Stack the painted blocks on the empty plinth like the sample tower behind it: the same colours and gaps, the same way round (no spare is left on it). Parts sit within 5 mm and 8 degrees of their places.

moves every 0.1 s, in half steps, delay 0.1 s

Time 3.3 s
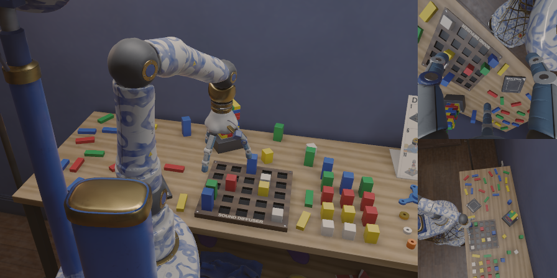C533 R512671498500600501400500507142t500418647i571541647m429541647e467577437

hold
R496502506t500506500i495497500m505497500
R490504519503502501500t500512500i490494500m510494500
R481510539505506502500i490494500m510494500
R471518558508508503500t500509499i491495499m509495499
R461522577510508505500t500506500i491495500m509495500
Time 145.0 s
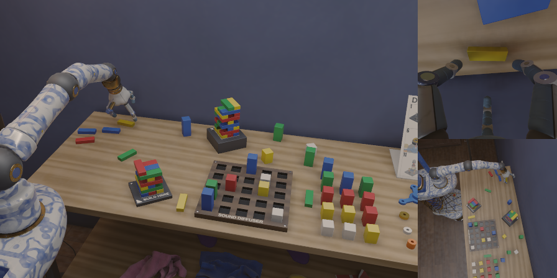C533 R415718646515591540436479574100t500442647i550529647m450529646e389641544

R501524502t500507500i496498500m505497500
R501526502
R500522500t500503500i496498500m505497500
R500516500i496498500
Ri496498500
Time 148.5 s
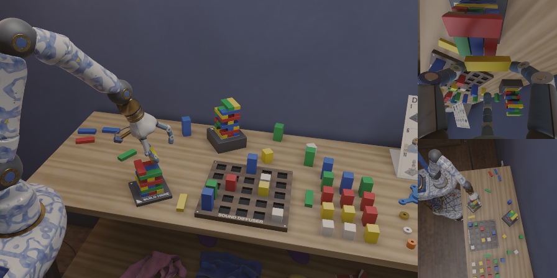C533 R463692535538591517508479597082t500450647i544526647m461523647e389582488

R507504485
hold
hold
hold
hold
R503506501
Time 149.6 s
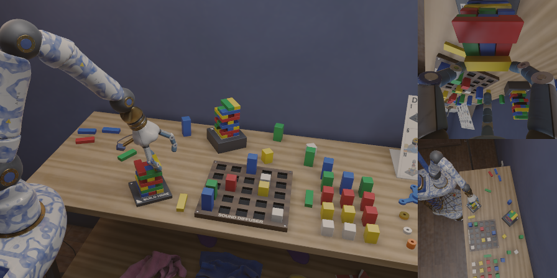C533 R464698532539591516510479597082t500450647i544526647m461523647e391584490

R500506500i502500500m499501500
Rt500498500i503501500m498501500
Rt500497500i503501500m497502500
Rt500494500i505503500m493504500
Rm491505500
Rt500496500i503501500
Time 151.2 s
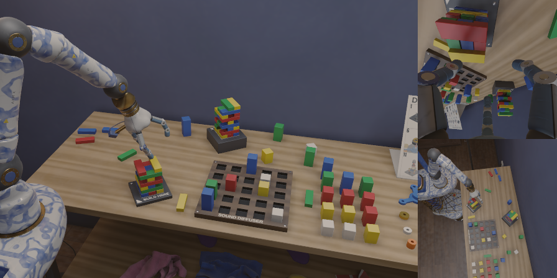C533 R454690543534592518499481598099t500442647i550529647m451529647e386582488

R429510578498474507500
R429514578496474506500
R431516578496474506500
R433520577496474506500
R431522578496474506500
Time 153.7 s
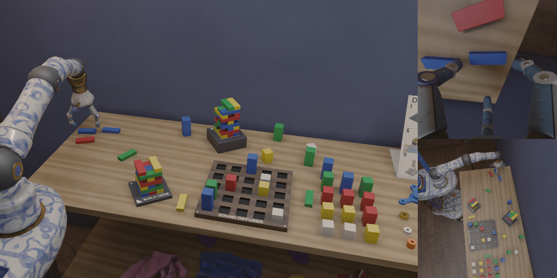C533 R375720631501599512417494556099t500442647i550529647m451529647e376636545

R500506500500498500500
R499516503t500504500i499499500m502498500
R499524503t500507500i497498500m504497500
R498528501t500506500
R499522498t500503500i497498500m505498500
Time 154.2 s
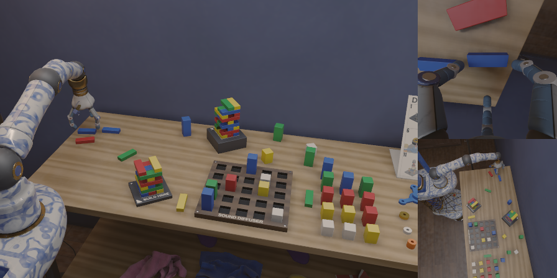C533 R375723631501599512417494555095t500445647i549528647m452528647e376638546

R500514500i496498500m504498500
R500508500
Rt500502500i496498500
Rt500503500m504498500
Rt500505499i495497499m506496499
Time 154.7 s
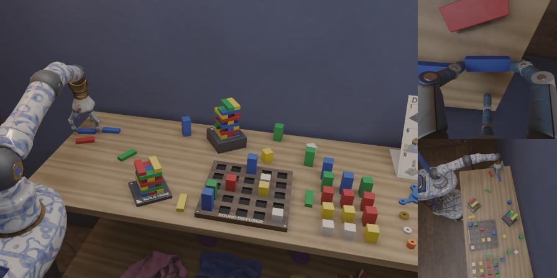C533 R375727631501599512417494555086t500448647i545526647m457525647e376640546

R500496500
R500486500t500506499i494495499m505497499
R503474497t500505500i496495500m503499500
R516462481500496500500t500504500i497496500m501500501
R531452463501494502500t500503500i498496500m499501501
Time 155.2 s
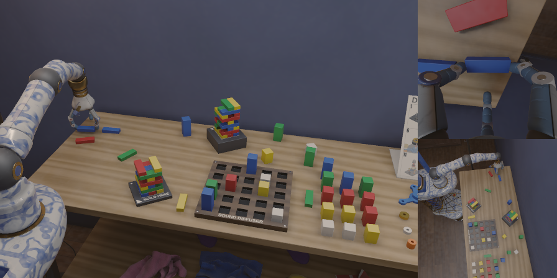C533 R375723630501599512416494555078t500451646i543526647m464521646e376638546

R544450442501492502500t500502500i498497500m498501501
R555454432500490500500i499497500m498501500
R560460426497490499500m498501500
R561464423498490501500t500502500
R563466423498490501500i499497500
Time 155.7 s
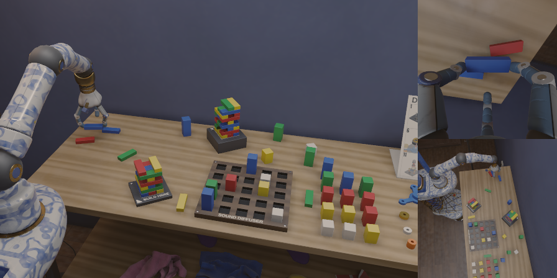C533 R389711613500599513412494547081t500450646i544527647m462522647e386615534

R565466422498490501500
R563470423498488501500i499498500m499500500
R563472423498488501500t500502500
R564472420498490501500
R562474421498490501500
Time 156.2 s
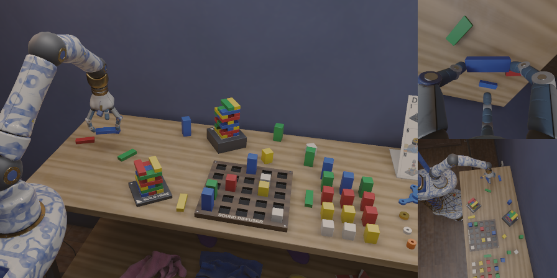C533 R405703594498599513408493539082t500450647i544526647m461523647e395600516

R563474423497490499500
R563476423498488501500
R565478422498488501500
R566476421498490501500
R563478423498490501500
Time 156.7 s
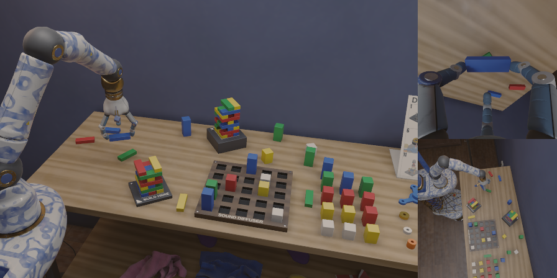C533 R424696570497599513404493528082t500450647i545526647m461523646e400591499

R564480420498488501500
R564482420498490501500
R563484423498490501500
R558488427498490501500
R552492435499490498500
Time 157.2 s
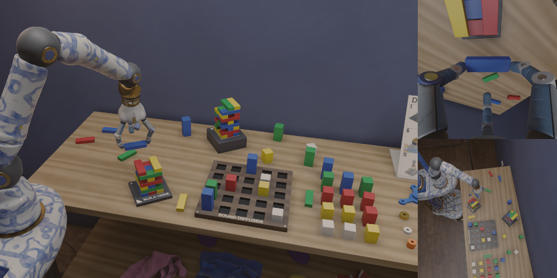C533 R441691549495599512402493518082t500450647i545526647m461523646e403587486

R538498453499494498500
R520504475
R509504490498498501500
hold
hold
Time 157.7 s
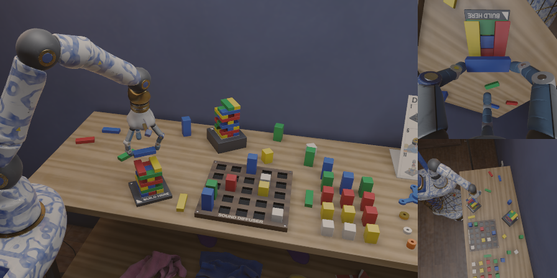C533 R448691540495599511401493513082t500450647i545526647m461523646e404586481

hold
hold
R500508500
R500516500500502500500
R501524502
R501526502t500501500i499499500
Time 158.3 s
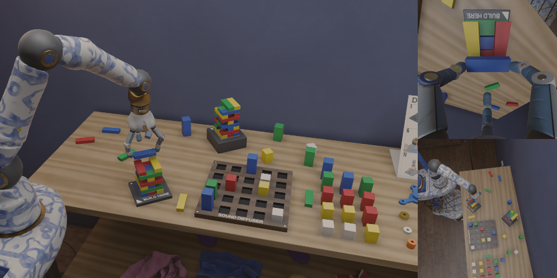C533 R448693540495599511401493514082t500450647i545526647m461523646e405587482

R500522500
R500516500t500499500i501500500
R500508500i501501500m499501500
Rt500497500i502501500m498501500
Rt500497500i503501500m497502500
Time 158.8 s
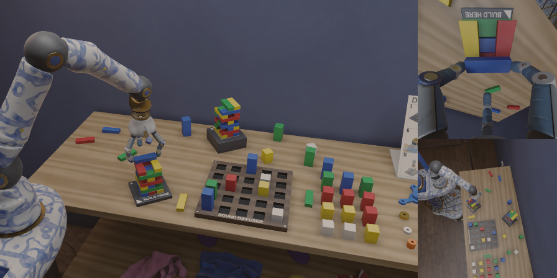C533 R448698540495599511401493514084t500449647i546527647m460523646e408589483

Rt500494500i505503500m493504500
Rt500494500i505502500m491505500
Rt500496500i503501500
Ri501500500m495503500
R500492500
R500482500
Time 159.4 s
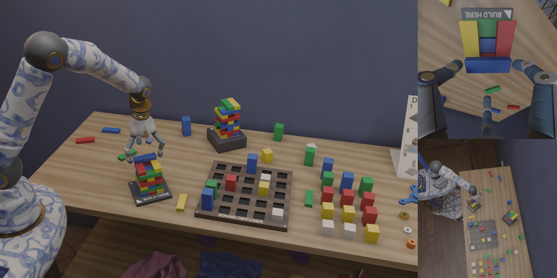C533 R448698540495599511401493514099t500442647i550529647m451528647e408589483

R493480511500496500500
R483488528499492498500
R469502548497486497500
R457514568495482498500
R451524579495478498500
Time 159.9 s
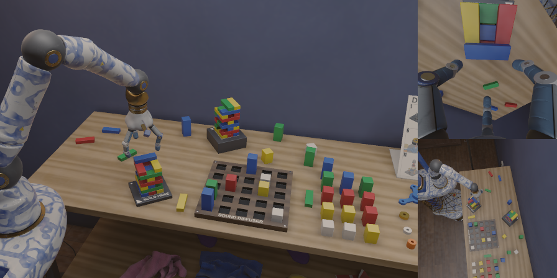C533 R445695546496599510400495508099t500443647i550529647m450529647e406588485

R448532582495476498500
R448538582494478496500
R449540579496478495500
R450544577497478497500
R452550576497478497500
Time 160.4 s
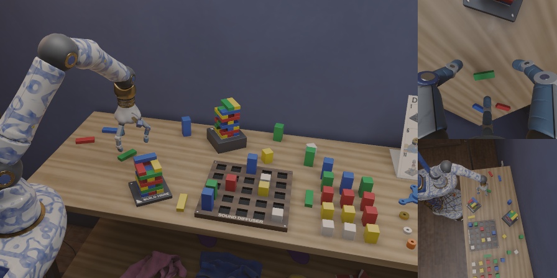C533 R432703566497600503401497489099t500443647i550529647m450529647e408597502

R457556568499482496500
R465556554499486496500
R477546535499490498500
R489532517501494497500
R498518505
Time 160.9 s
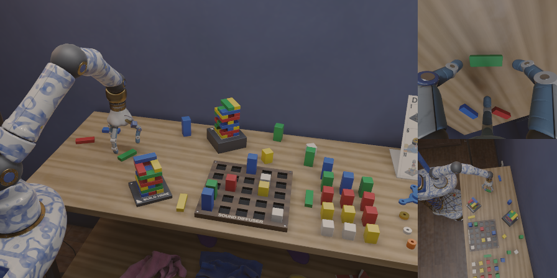C533 R420718584499600499404499472099t500443647i550529647m450529647e408609518

R500506500
hold
hold
hold
R498508501
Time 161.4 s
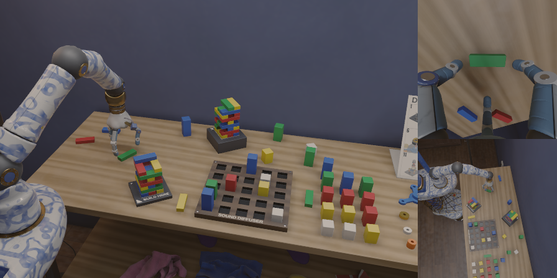C533 R420720585500600500404500471099t500443647i550529647m450529647e408610520

R496516501t500504500i498499500m502499500
R498524501t500506500i496498500m504498500e496512512
R498528501500502500500
R501524502i496497500m504498500
R500516500i496497500m504498500
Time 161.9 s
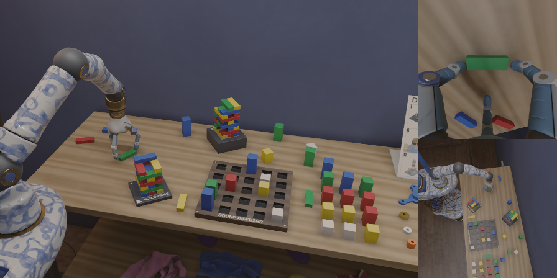C533 R419726585500600500404500472091t500448647i547528647m453527647e407613522

R499508498i496497500m504498500
Rt500502500
Rt500503500i496498500m504498500
Rt500505500i495497500m505497500
R500498500t500506499i494496499m505497499
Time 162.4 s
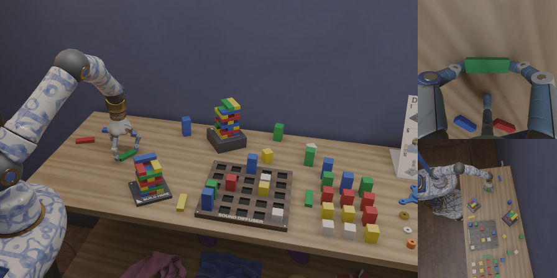C533 R419728585500600500404500472084t500449647i544526647m458525647e408614523

R500486500i494495499m505497499
R502472499m503498500
R507450489500502500500t500504500i497495500m500500501
R513432478500506500500t500503500i498495500m498501500
R524424461500510500500i499496500m497501500
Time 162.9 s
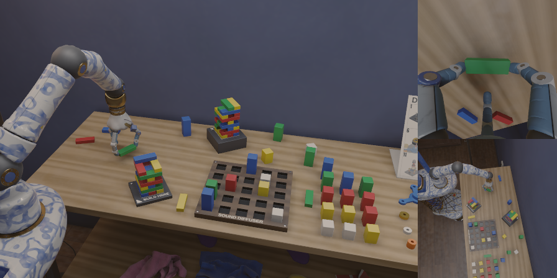C533 R421719583500600500404500473079t500450646i542526647m462522647e407610520

R533426445498512501500t500502500i499496500m497501500
R538430436499514503500i499497500m498501500
R542438431499516503500
R544444425498516501500m499501500
R546452423498518501500t500502500
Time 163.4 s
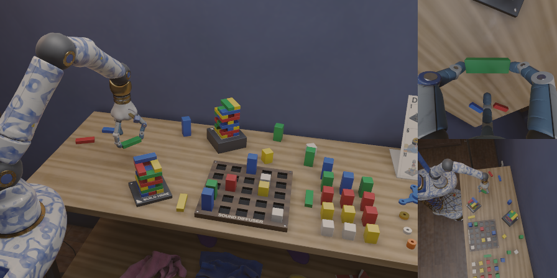C533 R430701567500600501401500486082t500450646i543526647m460523646e406596504

R549456421498518501500i499498500
R549462421498518501500
R550468417498520501500t500503500i498497500
R548474418500520500500i497496500m501499500
R546488425500518500500t500504500i496496500
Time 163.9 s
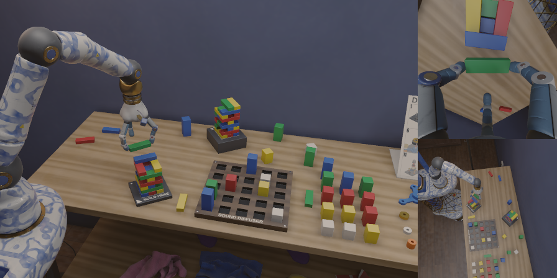C533 R444690545499600500400499504083t500450647i544526647m459523646e402588489

R538504436497514499500t500503500i497496500
R524514461497508499500
R512518481498504501500t500502500i498497500
R504512494m499501500
hold
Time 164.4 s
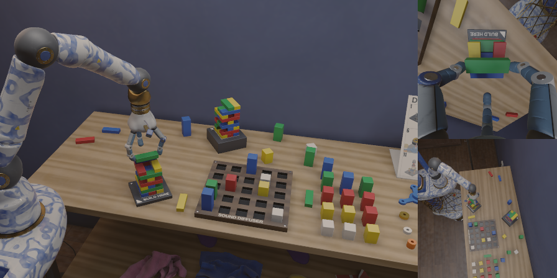C533 R451692533499600500401499513082t500450647i544526647m460523646e403586483

hold
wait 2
R499506503t500503500i497496500m501499500
R499514503500502500500
R501520502
R501522502i498497500
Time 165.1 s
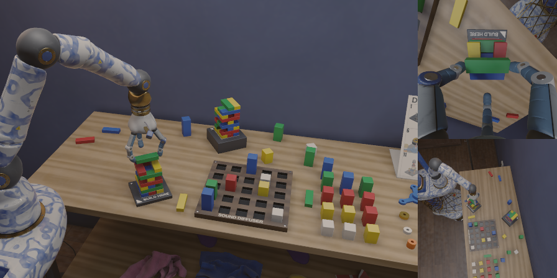C533 R451693533499600500401499513082t500450647i544526647m459523646e404587484

R499518503t500501500i499499500
R499512503t500499500i501500500m499501500
R498506501t500498500i501501500m498501500
R500502500t500498500i502501500m497502500
Rt500497500i503501500m497502500
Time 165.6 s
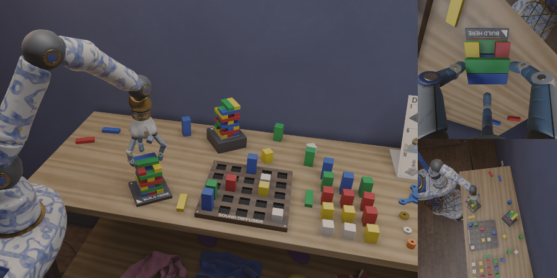C533 R451698534499600500401499514083t500449647i544526647m460523646e406588485

Rt500494500i505503500m493504500
Rm492505500
Ri503502500
R500498500
R500488500
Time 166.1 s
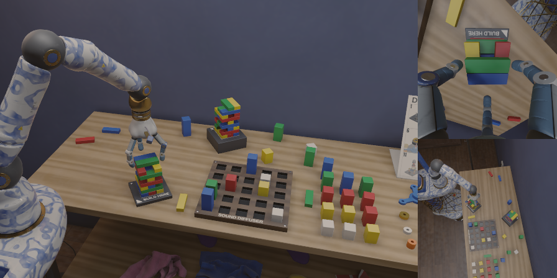C533 R451698534499600500401499514098t500442647i549529647m451528647e406588485

R498476501
R484462508500492500500
R466452517500480500500
R449456528500472500500
R440466534500468500500
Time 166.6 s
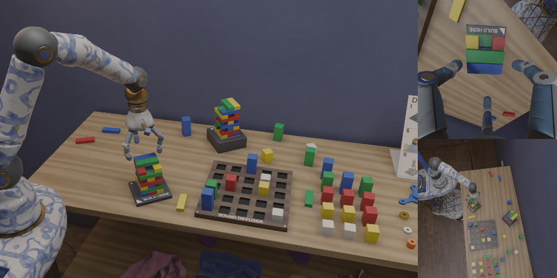C533 R447690536500600500400500506099t500442647i549529647m450529646e401586484

R436476535500464500500
R434482536501464502500
R434486536501464502500
R434488536501464502500
R436490535500464500500
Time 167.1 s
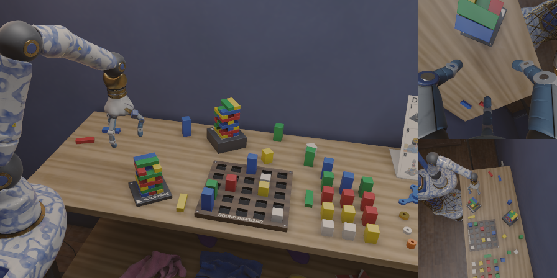C533 R430684545500600500403500474099t500442647i549529647m450529646e393583484

R437494537500464500500
R437498537501464502500
R436500535501464502500
R440504534501466502500
R447508529500470500500
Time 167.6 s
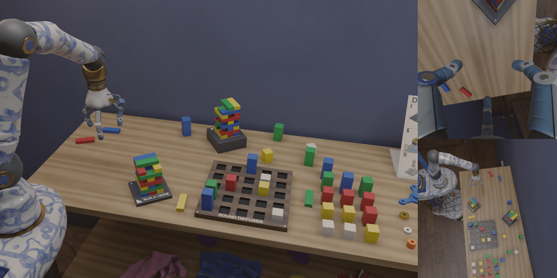C533 R414682554500600500416500445099t500442647i549529647m450529646e389582486

R463510521500480500500
R477512513501488502500
R489508506501494502500
hold
hold
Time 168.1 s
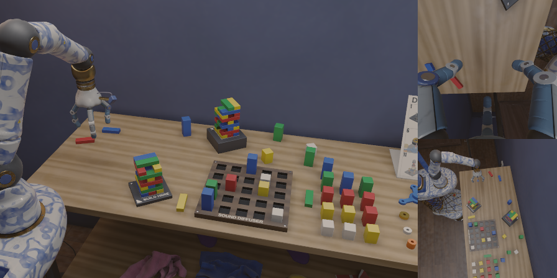C533 R403685560500600500430500429099t500442647i549529647m450529646e390583490

hold
R500500500
B500499500
B500496500
B500492500
B500488500
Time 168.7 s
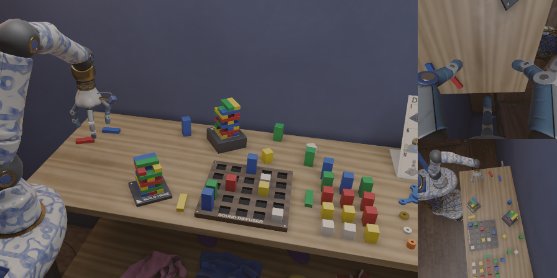C533 R403685560500600500429500429099t500442647i549529647m450529646e390583490

B500483500
B500478500
B500474499
B500470499
B500467500
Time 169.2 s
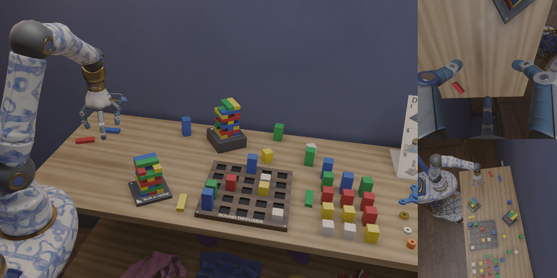C533 R413685557500600500429500429099t500442647i549529647m450529646e400583487

B500463500
B500459499
B500456499
B500453500
B500451500
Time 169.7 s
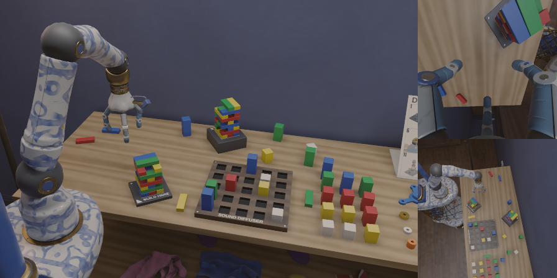C533 R434685553500600500429500429099t500442647i549529647m450529646e421583482

B500447499
B500445499
B500444499
B500442499
B500441499
